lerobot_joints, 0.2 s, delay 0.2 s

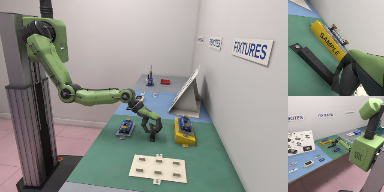R joints 30 14 68 -52 -4, 673 -327 21, 14 -27 -95, 99 -3 15, 0, tips 18 38 106, 19 52 108, 6 43 72, -10 40 64. Torso joints 710. Base. Camera 646 -1129 475, -3 95 -31, 100 4 4
{"j1.pos": 29.8, "j2.pos": 14.1, "j3.pos": 68.1, "j4.pos": -52.0, "j5.pos": -4.1, "grip.pos": 0, "thumb_x.pos": 17.5, "thumb_y.pos": 37.8, "thumb_z.pos": 106.0, "index_x.pos": 19.4, "index_y.pos": 52.0, "index_z.pos": 107.8, "middle_x.pos": 6.4, "middle_y.pos": 43.1, "middle_z.pos": 72.1, "ring_x.pos": -9.9, "ring_y.pos": 40.2, "ring_z.pos": 63.9, "t1.pos": 710.3, "forward.pos": 0.0, "left.pos": 0.0, "turn_left.pos": 0.0}

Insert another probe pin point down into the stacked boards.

{"j1.pos": 27.3, "j2.pos": 14.2, "j3.pos": 77.0, "j4.pos": -59.4, "j5.pos": -1.1, "grip.pos": 0, "thumb_x.pos": 17.8, "thumb_y.pos": 38.5, "thumb_z.pos": 105.3, "index_x.pos": 19.5, "index_y.pos": 51.8, "index_z.pos": 107.8, "middle_x.pos": 6.4, "middle_y.pos": 43.1, "middle_z.pos": 71.5, "ring_x.pos": -9.9, "ring_y.pos": 40.2, "ring_z.pos": 63.8, "t1.pos": 710.2, "forward.pos": 0.0, "left.pos": 0.0, "turn_left.pos": 0.0}
